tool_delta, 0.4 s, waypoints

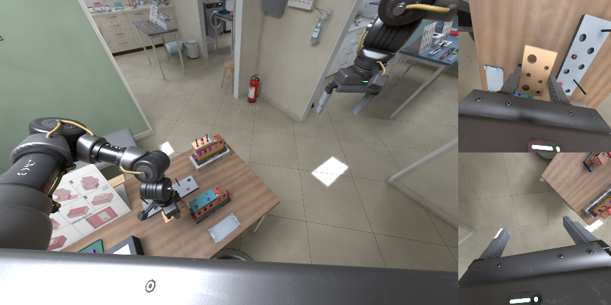R 358 304 420, 0 100 0, -100 0 4, 110. L -229 655 211, 0 100 0, -56 0 83, 53. Base. Camera 1620, 0 78 62, 100 0 0

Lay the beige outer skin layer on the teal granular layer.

R500500500 L409493498499499499490 B500500500
